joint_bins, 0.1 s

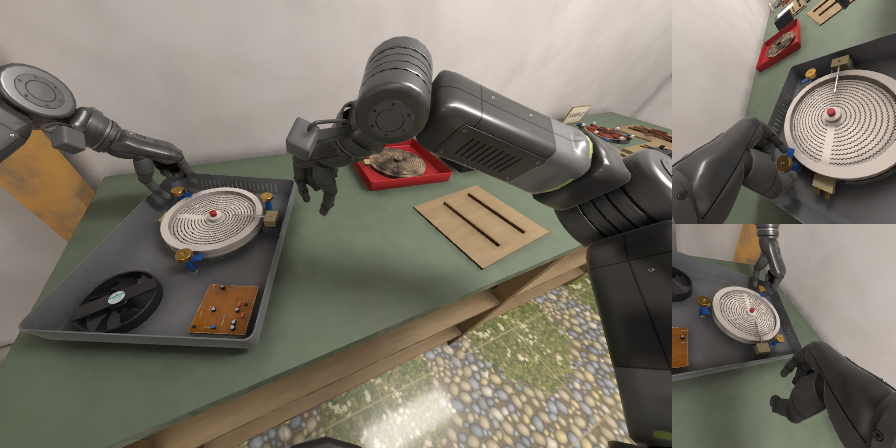R joints 119 36 -77 107 81 -77 40, 547 -55 131, 0 0 -100, 84 54 0, 19, tips 15 23 124, 15 70 126, 6 44 74, -10 40 67, -21 39 59. L joints 109 37 -74 57 105 -76 -40, 695 230 70, 0 0 -100, -51 86 0, 18, tips 15 -24 124, 16 -70 125, 6 -43 74, -10 -40 66, -22 -39 60. Torso joints 104. Base. Head -12 28. Camera 237 -18 387, 69 -18 -70, -19 -98 6

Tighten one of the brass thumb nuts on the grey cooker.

128 128 128 128 128 128 128 49 128 128 128 128 128 128 128 128 128 128 128 128 128 128 128 129 121 131 113 132 114 100 47 128 128 128 128 128 128 128 128 128 128 128 128 128 128 128 128 128 128 128 128 128
